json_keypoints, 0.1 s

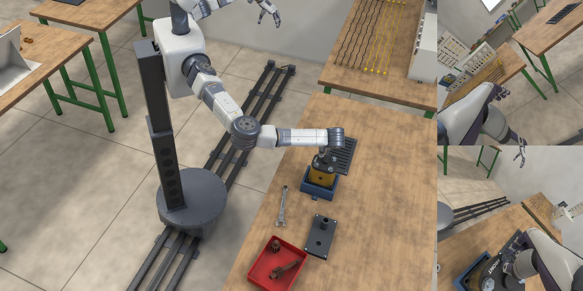R 474 -553 182, 1 0 -100, 44 90 0, 7, tips 15 31 125, 15 62 126, 7 44 74, -10 40 66, -21 39 59. L 646 424 217, 0 0 -100, -76 65 0, 96, tips 15 10 123, 21 -103 125, 4 -104 126, -13 -104 122, -29 -103 103. Base. Camera -216 -1457 1372, 19 66 -73, 95 -30 -3
{"right": {"points": [472.7, -553.2, 301.5, 467.9, -565.2, 181.5, 479.7, -541.0, 181.6], "thumb": [15.2, 30.8, 124.9], "index": [15.5, 61.5, 125.9], "middle": [6.6, 43.9, 74.1], "ring": [-9.8, 40.1, 65.9], "little": [-21.0, 39.3, 59.3]}, "left": {"points": [645.5, 424.2, 337.2, 602.0, 462.3, 217.1, 689.9, 386.6, 217.3], "thumb": [14.9, 9.8, 123.4], "index": [20.8, -103.3, 124.9], "middle": [3.9, -104.4, 125.7], "ring": [-12.6, -103.7, 122.1], "little": [-28.5, -102.6, 103.3]}, "base": [0.0, 0.0, 0.000]}

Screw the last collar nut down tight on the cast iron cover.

{"right": {"points": [472.8, -552.6, 302.1, 469.9, -562.5, 182.1, 476.1, -543.5, 182.0], "thumb": [15.2, 35.7, 123.6], "index": [16.0, 56.5, 124.4], "middle": [6.6, 44.0, 73.6], "ring": [-9.8, 40.1, 65.3], "little": [-21.2, 39.3, 59.4]}, "left": {"points": [644.9, 424.7, 337.0, 601.5, 462.6, 216.9, 689.4, 387.0, 217.2], "thumb": [14.9, 9.9, 123.4], "index": [20.7, -103.3, 124.9], "middle": [3.9, -104.5, 125.6], "ring": [-12.5, -103.8, 122.1], "little": [-28.4, -102.7, 103.3]}, "base": [0.1, 0.0, 0.000]}
